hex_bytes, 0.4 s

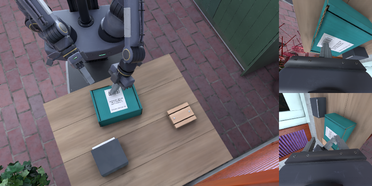R -170 893 443, 54 56 -63, -31 83 47, 70. L -75 977 435, -39 87 -31, 62 -1 -79, 0. Base. Camera 1073, 4 92 40, 100 -4 0

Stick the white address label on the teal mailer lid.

7FD8017FC8008008005C98AB8274677F67FA7E5A4C800800800
